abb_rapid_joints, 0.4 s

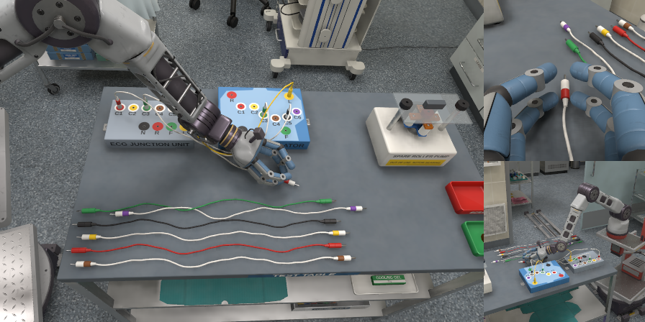R joints 5 54 100 49 -47 69, 1016 -212 39, 68 -63 -39, -68 -73 0, 13, tips 18 -15 146, 18 14 147, -18 14 146, -18 -15 146. Torso joints 417. Base. Camera 705 -570 767, 25 49 -84, 93 -35 8
MoveAbsJ [5.5,53.8,99.6,49.2,-47.5,68.6], vmax, fine, tool0;
g_MoveTo 12.8;
Set_thumb [18.4,-14.7,146.2];
Set_index [18.4,14.0,146.8];
Set_middle [-18.4,14.3,146.5];
Set_ring [-18.4,-14.8,146.4];
Set_torso [417.5];
Set_base [0.0,0.0,0.0];

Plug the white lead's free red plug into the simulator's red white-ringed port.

MoveAbsJ [5.7,54.9,99.3,47.9,-48.0,69.4], vmax, fine, tool0;
g_MoveTo 12.6;
Set_thumb [18.4,-14.0,146.2];
Set_index [18.4,14.3,146.9];
Set_middle [-18.4,14.9,146.8];
Set_ring [-18.4,-14.6,146.2];
